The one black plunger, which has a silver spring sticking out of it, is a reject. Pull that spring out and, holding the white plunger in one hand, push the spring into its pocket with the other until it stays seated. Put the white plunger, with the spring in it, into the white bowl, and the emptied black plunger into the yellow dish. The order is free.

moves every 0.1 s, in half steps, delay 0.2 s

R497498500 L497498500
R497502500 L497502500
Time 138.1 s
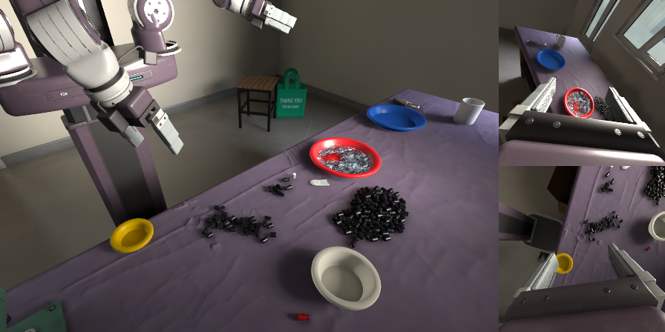C537 R451570361522594528591490460094e400463370 L532534482592537488500469405094e450452472

R497512500e500514500 L497512500e500514500
R497526500e499528501 L497524500e499528499
R497538500e499540501 L497536500e499540499
R497546500e501546499 L497546500e503546503
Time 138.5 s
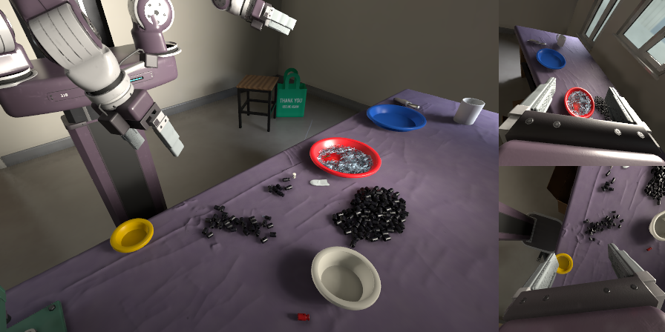C537 R450572361522594528591491460094e400464370 L532537482592537488500469405094e451454472

R497554500e504550496 L497554500e508552506
R499548499e503548497 L497548500e506548503
R499544499e501546499 L497544500e501546501
R497542500e500544500 L497542500e499544499
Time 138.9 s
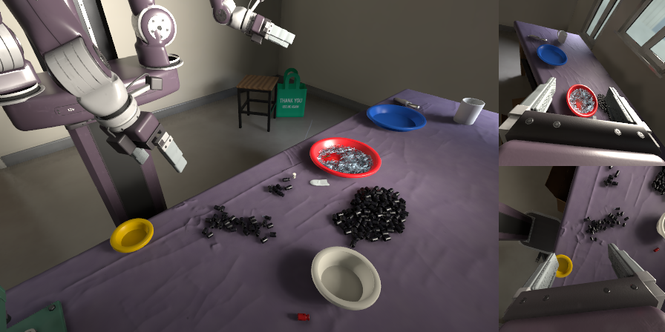C537 R451584361522594528591491460094e401476370 L532548482592537488500469405094e452465473

R496542501e500544500 L497540500e499544499
R497544500e500544500 L497542500e500544500
R497542500e500544500 L497540500e500542500
R499542501e500544500 L497540500e500542500
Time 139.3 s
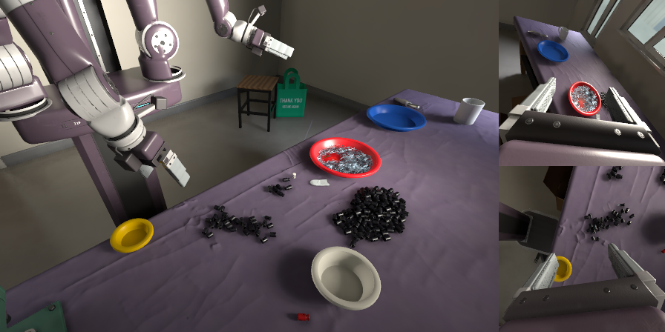C537 R450592361522594528591491460094e401483370 L532557482592537488500469405094e451473473

R497540500e499542501 L497538500e499542499
R497540500e500544500 L497540500e499544499
R499540499e499542501 L497540500e497544497
R497534500e497540503 L497532500e493540496
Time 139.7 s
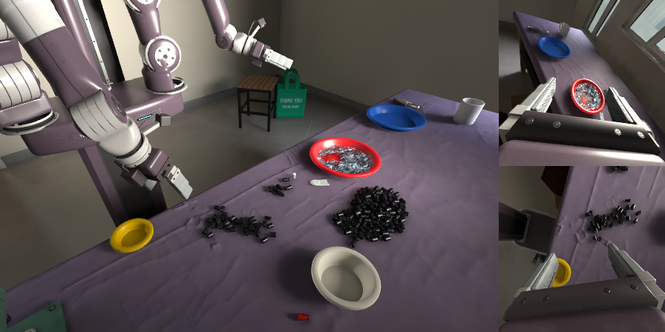C537 R450602361522594528591491460094e401494370 L532567482592537488500469405094e451484473

R497520500e494528503 L497518500e492526494
R497508500
hold
L497500500
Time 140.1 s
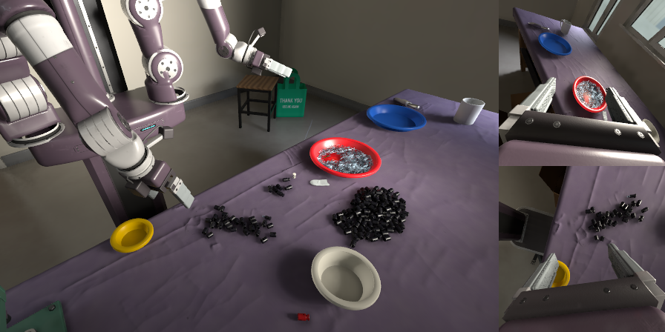C537 R450607361522594528591491460094e400500370 L532572482592537488500469405094e450490472

hold
hold
hold
Re493506504 Le501500501
hold
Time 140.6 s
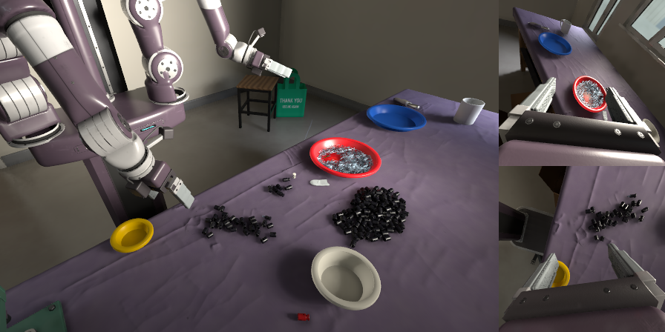C537 R450607361522594528591491460094e400500370 L532572482592537488500469405094e450490472

hold
hold
hold
hold
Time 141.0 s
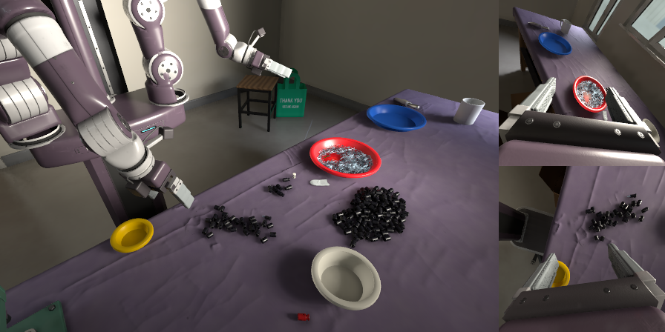C537 R450607361522594528591491460094e399501371 L532572482592537488500469405094e450490472

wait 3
R504500501500504497460
R511502503499510496460
R521508507497518491460
R530512510496524490467
R535514510496530487500
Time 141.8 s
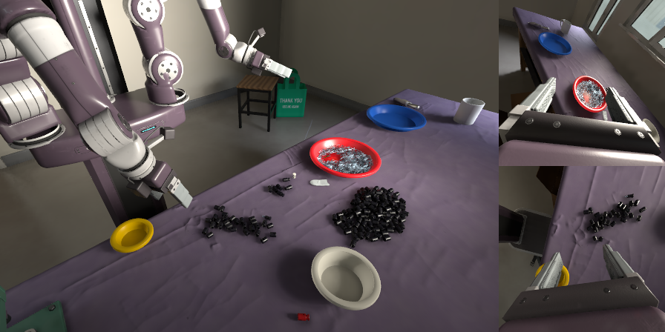C537 R452608362525593526589488455052e400501372 L532572482592537488500469405094e450490472

R538512510496532484500
R538514510496534484500
R538514510497532486500
R537514512499532484500
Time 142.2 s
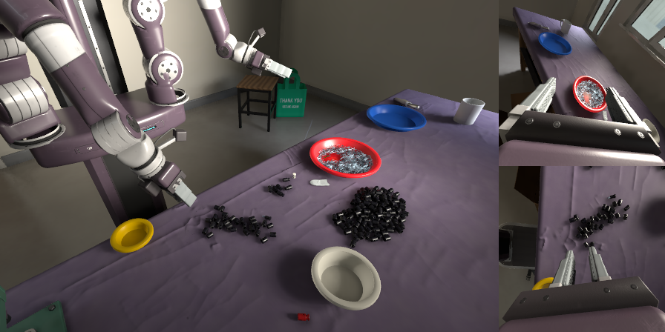C537 R460611364538591516576479438028e402503375 L532572482592537488500469405094e450490472

R537512509500532483500
R535510510502532484500
R535510510503532483500
R538512510503532483500
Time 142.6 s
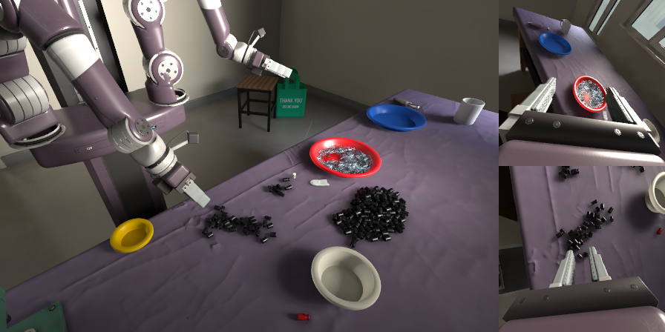C537 R468614366548587506559473424028e402507379 L532572482592537488500469405094e450490472

R535512510504532482500
R535510510506532483500
R535506510506530483500
R531504509506526486500
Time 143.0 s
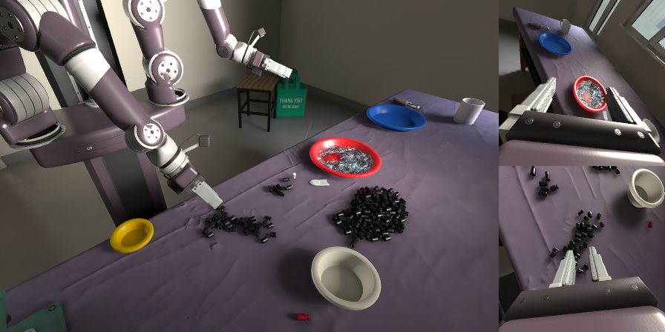C537 R477618368559580494534469411028e399520386 L532572482592537488500469405094e450490472

R521502507506522489500
R517502506504520490500
R523500506504522487500e497530514 Le501500501
R531500509509526483500e518514513
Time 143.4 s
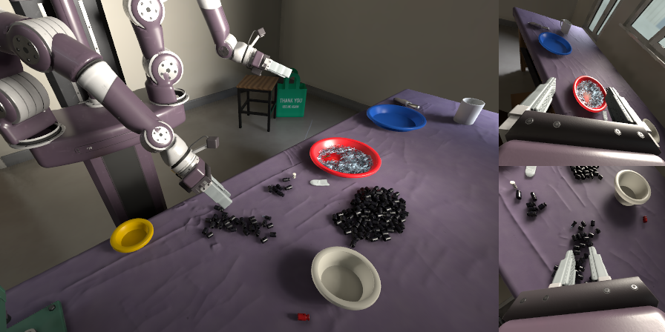C537 R483619370564576486514471405028e395529390 L532572482592537488500469405094e450490472

R542498512511532477500e537508514 Le500500500
R556498517516538470500
R559500523517538469500
R544506519514532477500
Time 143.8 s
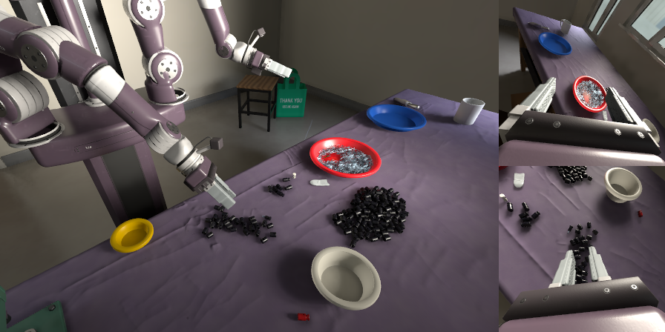C537 R486620370565573479501472404028e398531392 L532572482592537488500469405094e451490472

R532516510513530482500
R532522510513530482500
R532524510513530482500
R530526510513528485500
